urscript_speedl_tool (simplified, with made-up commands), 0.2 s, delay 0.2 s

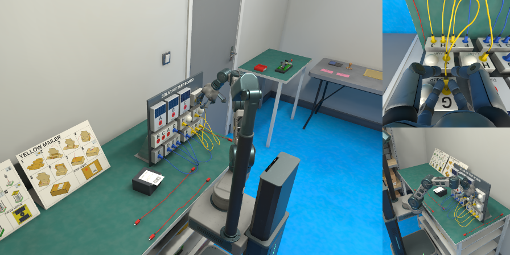R 104 931 1765, -44 84 30, -89 -38 -24, 28, tips 0 -29 158, 28 0 158, 0 18 159, -19 0 159. Base. Camera 1214, 2 53 85, 100 -4 0

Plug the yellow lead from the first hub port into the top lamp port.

speedl(in_tool([0.000, 0.002, 0.000, -0.03, -0.04, 0.00]), a=5)
rq_move(234)
set_thumb([0.000, 0.000, 0.000])
set_index([0.000, 0.000, 0.000])
set_middle([0.000, 0.026, 0.004])
set_ring([-0.021, 0.000, 0.005])
set_base([0.000, 0.000, 0.00])
